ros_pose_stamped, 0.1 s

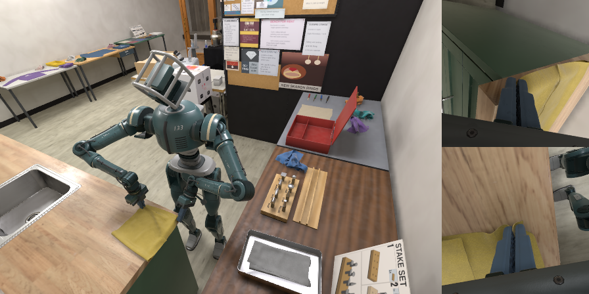R 327 -141 74, 0 0 -100, -99 14 0, 3. L 332 93 62, 66 -22 -72, 71 -10 69, 2. Base. Camera 847 568 1005, -74 -30 -61, -33 94 -7
right_pose: {position: {x: 0.3266, y: -0.1405, z: 0.0737}, orientation: {x: -0.655, y: 0.755, z: 0.000, w: 0.002}}
right_gripper: {position: 0.0027}
left_pose: {position: {x: 0.3322, y: 0.0928, z: 0.0620}, orientation: {x: 0.716, y: 0.588, z: 0.201, w: 0.319}}
left_gripper: {position: 0.0020}
base: {forward: 0.0000, left: 0.0000, turn_left: 0.000}

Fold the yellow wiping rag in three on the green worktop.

right_pose: {position: {x: 0.3259, y: -0.1415, z: 0.0717}, orientation: {x: -0.655, y: 0.756, z: 0.000, w: 0.000}}
right_gripper: {position: 0.0047}
left_pose: {position: {x: 0.3323, y: 0.0928, z: 0.0628}, orientation: {x: 0.716, y: 0.588, z: 0.200, w: 0.318}}
left_gripper: {position: 0.0044}
